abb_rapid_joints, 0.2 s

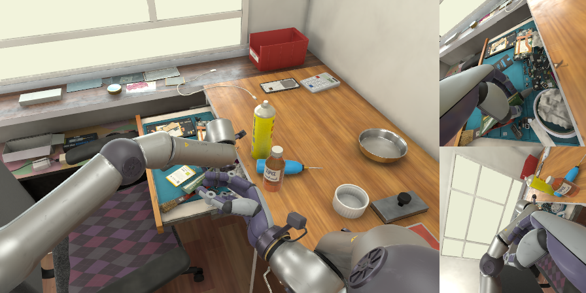R joints 13 24 125 94 66 -46, 405 -62 349, -14 97 20, 94 19 -30, 30, tips 16 28 136, 25 75 138, 5 75 138, -11 31 88. L joints -18 77 54 -55 63 116, 699 97 37, -1 -15 -99, -39 -91 15, 26, tips 17 -30 136, 24 -72 138, 6 -73 137, -11 -28 71. Camera 52 -275 825, 66 34 -67, 45 -89 -1
T_ROB_R: MoveAbsJ [12.5,24.1,125.3,93.8,65.7,-46.2], vmax, fine, tool0;
T_ROB_R: g_MoveTo 30.1;
T_ROB_R: Set_thumb [16.3,28.2,136.4];
T_ROB_R: Set_index [24.6,75.0,138.0];
T_ROB_R: Set_middle [5.5,74.7,137.6];
T_ROB_R: Set_ring [-10.9,30.6,88.2];
T_ROB_L: MoveAbsJ [-18.3,77.4,53.9,-55.2,63.5,116.2], vmax, fine, tool0;
T_ROB_L: g_MoveTo 26.1;
T_ROB_L: Set_thumb [16.8,-30.0,136.4];
T_ROB_L: Set_index [24.3,-72.1,138.0];
T_ROB_L: Set_middle [5.5,-73.2,137.5];
T_ROB_L: Set_ring [-11.0,-28.0,70.5];

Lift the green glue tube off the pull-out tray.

T_ROB_R: MoveAbsJ [10.1,26.4,121.7,88.1,66.7,-26.8], vmax, fine, tool0;
T_ROB_R: g_MoveTo 29.9;
T_ROB_R: Set_thumb [16.4,28.2,136.4];
T_ROB_R: Set_index [24.7,74.9,138.0];
T_ROB_R: Set_ring [-10.9,30.3,87.9];
T_ROB_L: MoveAbsJ [-19.8,72.5,57.3,-53.6,65.0,112.1], vmax, fine, tool0;
T_ROB_L: g_MoveTo 11.7;
T_ROB_L: Set_thumb [19.8,-59.9,125.2];
T_ROB_L: Set_index [23.4,-55.5,132.9];
T_ROB_L: Set_middle [5.5,-57.9,131.2];
T_ROB_L: Set_ring [-10.9,-28.0,70.2];
